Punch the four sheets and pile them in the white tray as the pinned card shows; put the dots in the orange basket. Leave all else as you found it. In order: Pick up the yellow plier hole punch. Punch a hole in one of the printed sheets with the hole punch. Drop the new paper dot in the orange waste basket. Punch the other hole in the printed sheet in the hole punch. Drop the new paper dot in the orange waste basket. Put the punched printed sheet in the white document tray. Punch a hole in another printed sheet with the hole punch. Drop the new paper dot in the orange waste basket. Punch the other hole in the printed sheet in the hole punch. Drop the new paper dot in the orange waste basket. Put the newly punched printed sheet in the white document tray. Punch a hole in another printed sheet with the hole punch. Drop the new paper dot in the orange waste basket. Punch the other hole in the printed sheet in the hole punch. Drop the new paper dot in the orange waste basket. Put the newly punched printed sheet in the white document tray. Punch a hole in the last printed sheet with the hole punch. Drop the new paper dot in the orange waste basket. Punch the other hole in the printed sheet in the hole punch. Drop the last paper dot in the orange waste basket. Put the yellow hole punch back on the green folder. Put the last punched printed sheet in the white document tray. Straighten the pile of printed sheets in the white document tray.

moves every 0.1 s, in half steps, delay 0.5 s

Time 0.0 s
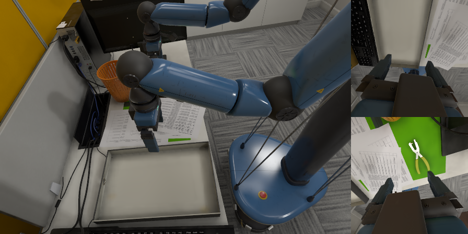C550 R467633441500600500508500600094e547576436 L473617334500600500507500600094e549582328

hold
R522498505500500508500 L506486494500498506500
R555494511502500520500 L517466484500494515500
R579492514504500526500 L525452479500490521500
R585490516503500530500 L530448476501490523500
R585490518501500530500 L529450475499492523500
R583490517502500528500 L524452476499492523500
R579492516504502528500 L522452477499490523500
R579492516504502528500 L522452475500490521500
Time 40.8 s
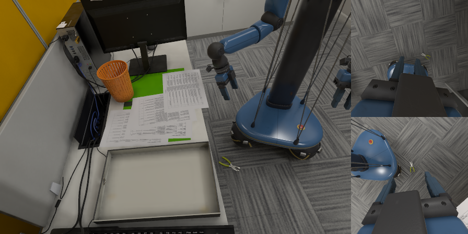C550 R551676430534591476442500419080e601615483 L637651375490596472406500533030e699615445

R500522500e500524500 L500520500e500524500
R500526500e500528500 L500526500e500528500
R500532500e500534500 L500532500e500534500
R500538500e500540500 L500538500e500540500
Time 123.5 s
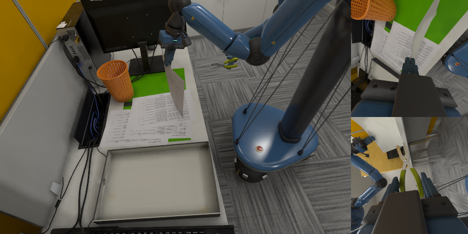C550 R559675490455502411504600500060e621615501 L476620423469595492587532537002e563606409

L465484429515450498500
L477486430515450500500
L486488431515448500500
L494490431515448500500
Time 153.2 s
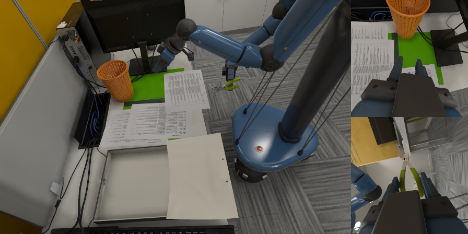C550 R552673443478502402504600501060e621615504 L467632436438577515523499597036e576611405

L600532514496496480500
L600532514496496480500
L602532515496496478500
L593530512496496480500
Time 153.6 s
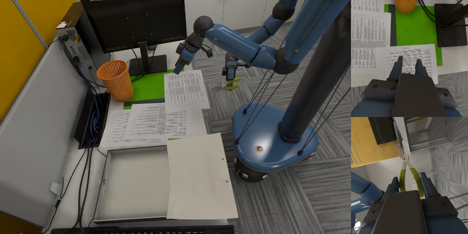C550 R552673443478502402504600501060e621615504 L490639439450586511519499598036e589614403

L555518506
L518506503
L501500502501500498500
hold
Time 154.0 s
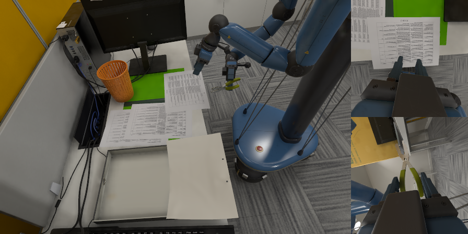C550 R552673443478502402504600501060e621615504 L512646443462593506515500599036e599615399

R498500506
R494500527 L500500500
R489502549
R487502557
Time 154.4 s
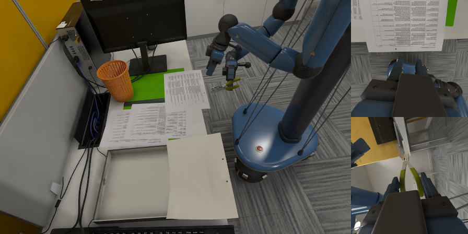C550 R552673443478502402504600501060e621615504 L525650445470595504513500599036e604615396

R484502558
R485502556
R485500550
R480500530
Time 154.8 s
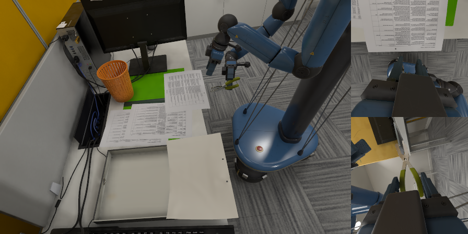C550 R551673447478502402504600501060e619615504 L524650445471596504513500599036e603615397

R475500507
R474498496
R479496494
R485496495
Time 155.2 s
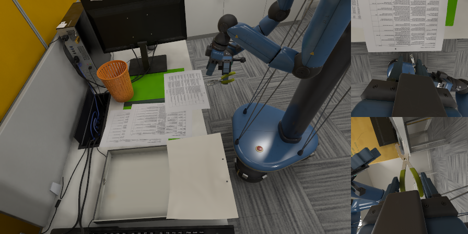C550 R548674458478501402504600501060e615615504 L524650445471596504513500599036e603615397

R489496496
R494496498
hold
hold
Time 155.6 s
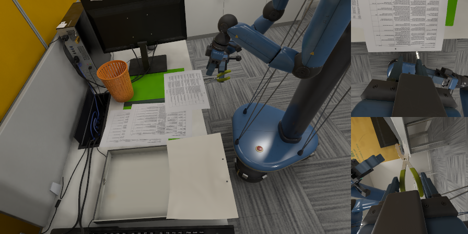C550 R543674462478501402504600501060e609615506 L524650445471596504513500599036e603615397

R500498500500500500492
hold
R500500500
hold
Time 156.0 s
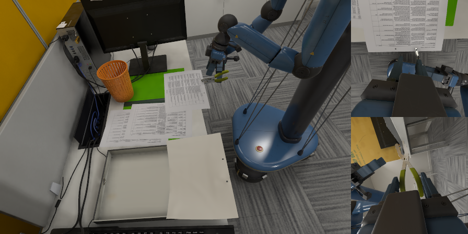C550 R540673461478502402504600501060e608615506 L524650445471596504513500599036e603615397

R500500500500500500496
hold
hold
hold
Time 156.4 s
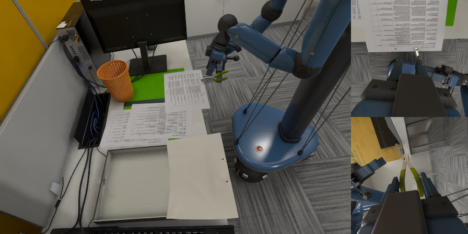C550 R540673461478502402504600501056e608615506 L524650445471596504513500599036e603615397

L505506504525500508540
L508512509550500515500
R501498498 L510510507558502516500
L512506508560502516500
L512504510559500518500
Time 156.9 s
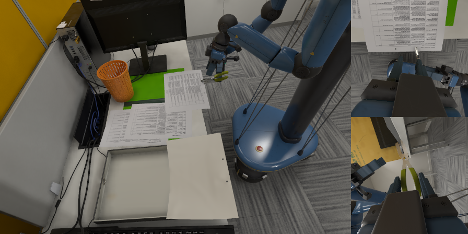C550 R540673461478502402504600501050e608615506 L524650445471596504513500599036e603615397

R500500500 L510504509559500518500
L508506507558498516500
L508510502555494513500
R500500500 L504518499555488506500
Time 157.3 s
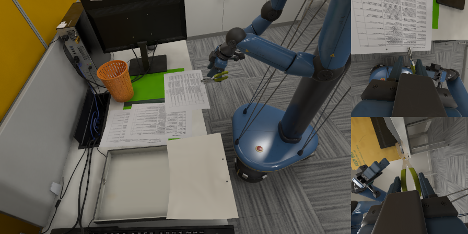C550 R540673461478502402504600501050e608615506 L526653447462585536516468593040e616614390

L499528498555480498500
L495536496555476490500
L493538496554474487500
L492538493552472487500
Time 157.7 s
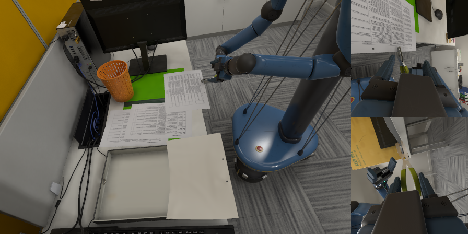C550 R540673461478502402504600501050e608615506 L528654449452557567522433571076e632610389

L494538494550474486500
L485532500541478490500
L472524510531480493500
L464514520520486498500
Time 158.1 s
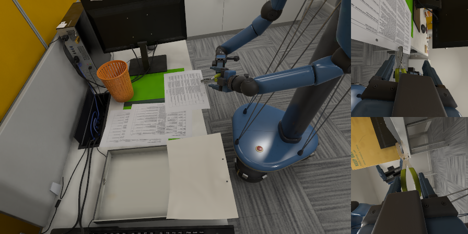C550 R540673460478502402504600501050e608615506 L528661448441528576511409541076e634610392

L463506526508490500500
L462502528504492501500
L462500528501494502500
L473500519
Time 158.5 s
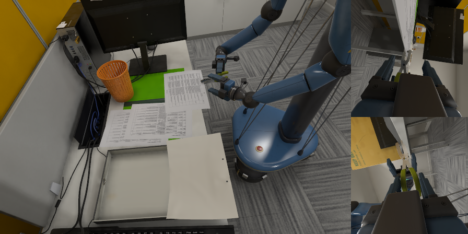C550 R540673460478502402504600501050e608615506 L525669447429507570498400509076e627612392

hold
hold
hold
hold
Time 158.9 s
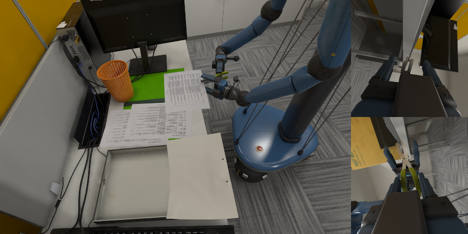C550 R540673460478502402504600501050e608615506 L516671453424502565498400501076e616614392

L500498500
L501498498
L501498498
hold
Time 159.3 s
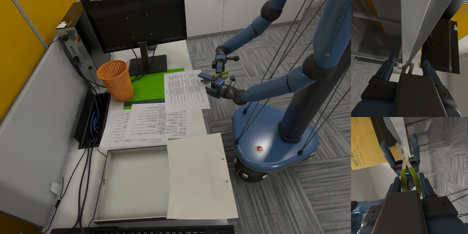C550 R540673461478502402504600501050e608615506 L514671454424502564499400502076e612615393

hold
R500498500500500500492
hold
R500500500
hold
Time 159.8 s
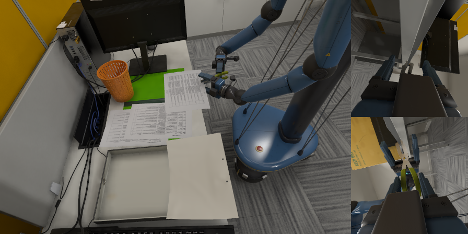C550 R540673461478502402504600501050e607615506 L514671454424502564499400502076e612615393

hold
hold
R500500500500500500492
hold
hold
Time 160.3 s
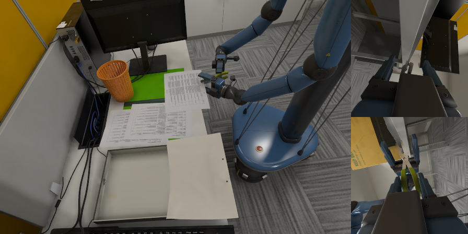C550 R540673461478502402504600501048e608615506 L514671454424502564499400502076e612615393

hold
R500498500498500501492
hold
R500498500500500500500
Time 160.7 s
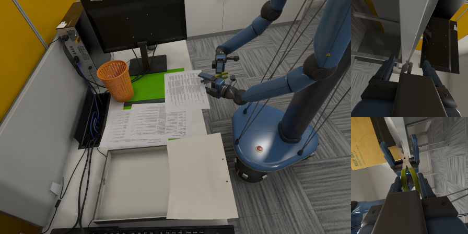C550 R540673461478502402504600501046e607615506 L514671454424502564499400502076e612615393

hold
R502500499500500500492
hold
hold
hold
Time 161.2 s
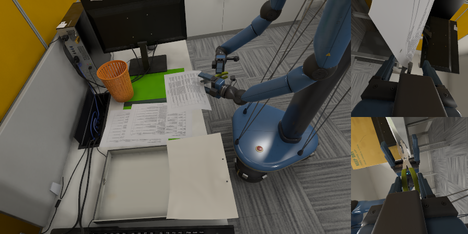C550 R540673461478501402503600500045e607615506 L514671454424502564499400502076e612615393

hold
hold
hold
R500498500500500500514 L511498491
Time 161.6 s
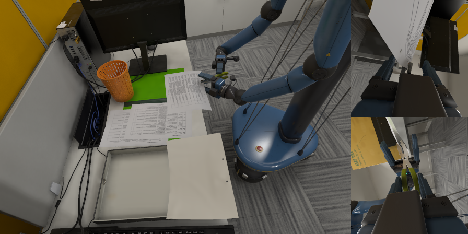C550 R540673460478501402504600500045e607615506 L514671454424502564499400502076e612615393

L524498482501502498500
R500500500 L527498479499504498500
L527498481498506499500
L527498481498504499500
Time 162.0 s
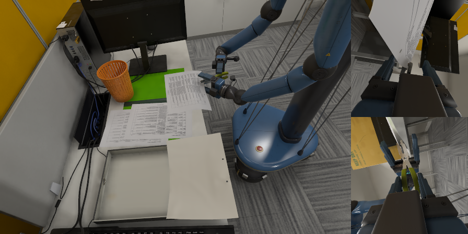C550 R540673460478501402504600500045e607615506 L514671454424502564499400502076e612615393

L527498481499504498500
L525496480499504498500
L525498480498504499500
L516500488
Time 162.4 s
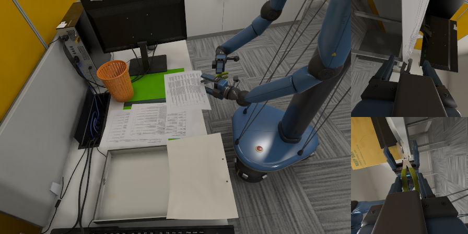C550 R540673460478501402504600500048e607615506 L518671451425503566497400502076e617614392

hold
hold
hold
hold
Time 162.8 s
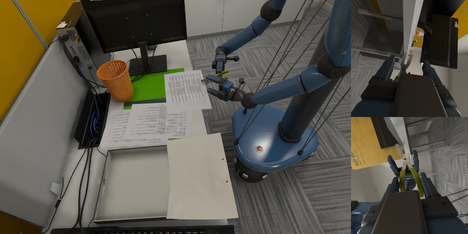C550 R540673460478501402504600500060e607615506 L525670447427505568496400504076e625613391

L500498500500500500460
L500498500500500500460
L500500500500500500460
hold
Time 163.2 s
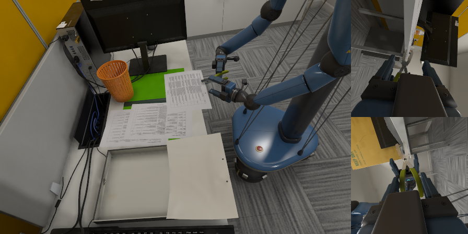C550 R540673460478501402504600500060e607615506 L526670446428505569496400504076e626612392

hold
L500498500500500500460
L500498500500500500460
L500500500500500500464
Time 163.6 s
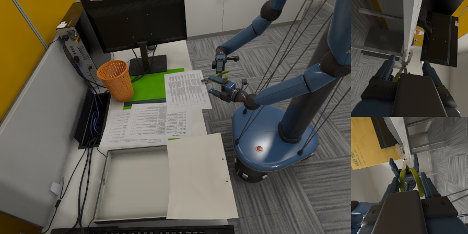C550 R540673460478501402504600500060e607615506 L526670446428505569496400504076e626612392

hold
hold
L502496501498502501500
L503480505480512504500
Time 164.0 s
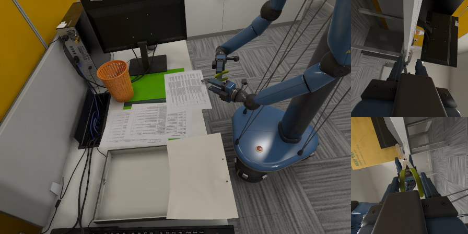C550 R540673460478501402504600500060e607615506 L526670446428505569496400504029e626612392

L506466508461522511500
L508460507452524514500
L508458507448526513500
L506458506445528515500
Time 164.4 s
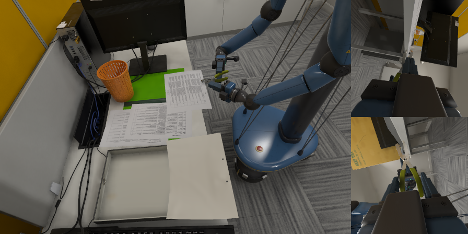C550 R540673460478501402504600500060e607615506 L526670446428505569496400504000e626612392

L503458503445528515500
R500506500502500492500 L480460498445522515500
R500516500505500483500 L448462492445512515500
R502510501502500492500 L419464486450504514500
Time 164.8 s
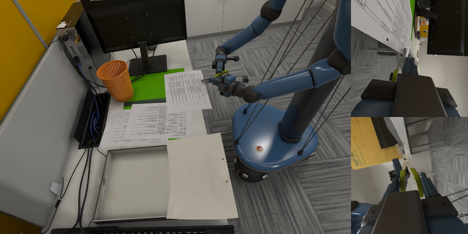C550 R540673460478501402504600500060e607615506 L528661448440525576509408538000e633610392

R502492501497500510500 L401468480454498513500
R509488505496500513500 L396468478454496513500
R519494506 L396468478456494514500
R523498507 L396466478456494514500
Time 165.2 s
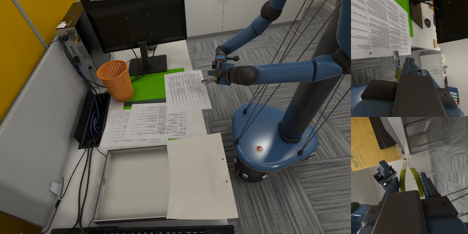C550 R540674460478503402508600502060e607615506 L525653447448547571524429566000e634610392

R523500507 L396466478456494514500
R515500505 L395464480462496514500
L396464483469496512500
L396464485476496509500
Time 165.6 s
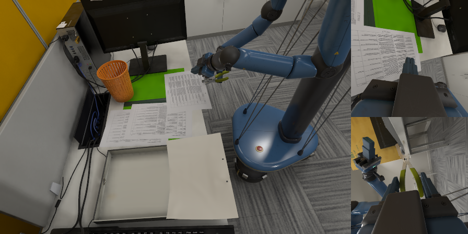C550 R542674461478502402504600501060e608615506 L503646443442564550529459586000e617614394

L397464487485498508500
L397464489493498508500
L397464494500500508500
L397464496502500507500
